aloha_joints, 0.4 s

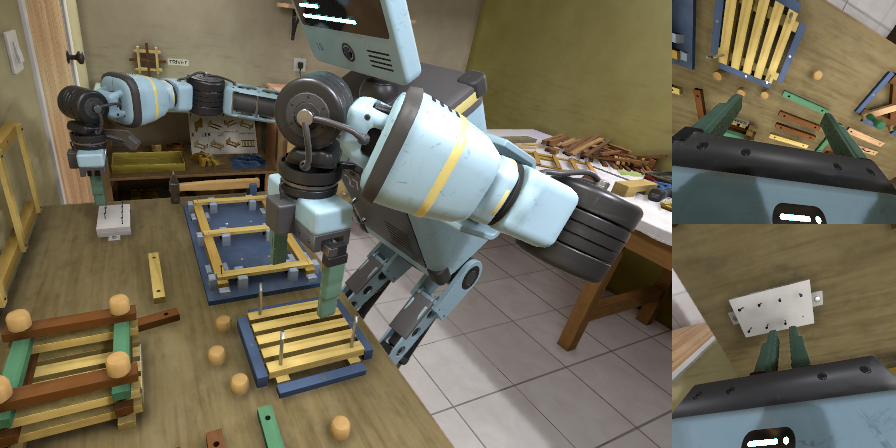R joints 130 34 -97 61 -83 90 -143, 655 -302 76, -1 1 -100, 17 98 0, 15. L joints 145 57 -90 100 105 -106 45, 500 329 209, 0 0 -100, 0 100 0, 110. Torso joints 318. Base. Camera 728 687 505, -54 -71 -45, -82 56 11
[2.525, 0.997, -1.572, 1.742, 1.831, -1.841, 0.782, 1.00, 2.263, 0.598, -1.692, 1.071, -1.450, 1.576, -2.501, 0.14, 0.318, 0.000, 0.000, 0.000]

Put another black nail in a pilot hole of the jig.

[2.526, 1.000, -1.572, 1.746, 1.832, -1.842, 0.784, 1.00, 2.264, 0.600, -1.693, 1.072, -1.453, 1.575, -2.502, 0.14, 0.318, -0.001, 0.001, 0.000]
